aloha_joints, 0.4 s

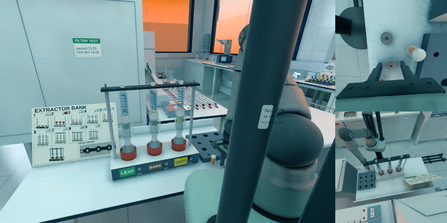R joints 6 48 2 133 38 -2 -155, 376 -24 18, 0 0 -100, 92 38 0, 52. Torso joints 568. Base. Camera -281 272 569, 93 0 -36, 0 -100 1
[0.099, 0.844, 0.030, 2.326, 0.659, -0.038, -2.701, 0.47, 0.568, 0.000, 0.000, 0.000]

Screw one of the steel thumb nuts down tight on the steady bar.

[0.102, 0.849, 0.036, 2.326, 0.658, -0.044, -2.699, 0.11, 0.568, 0.000, 0.000, 0.000]
